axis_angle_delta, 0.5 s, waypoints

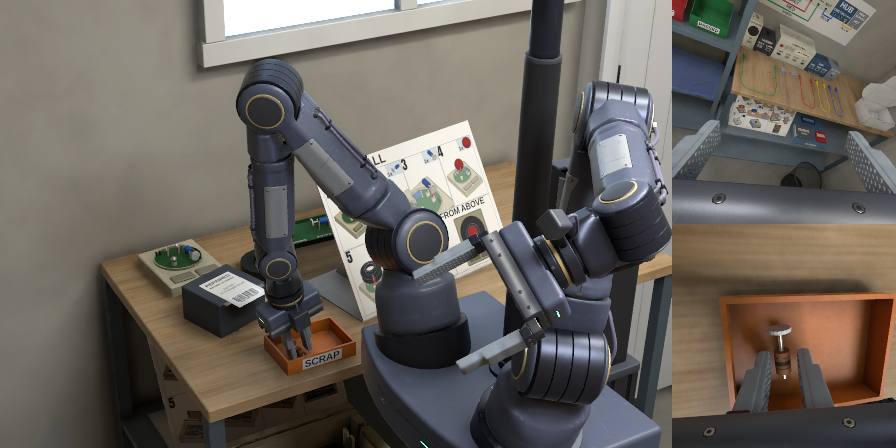R 186 -359 23, -23 -9 -97, -97 -7 23, 23. L 347 333 520, 84 -29 -45, -10 -91 40, 110. Base. Camera 943 1181 1172, -42 -78 -46, -88 48 0

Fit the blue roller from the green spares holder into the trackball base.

right position: 0.4 -1.4 5.0
left position: -0.1 0.0 0.0
base: 0.0 0.0 0.0
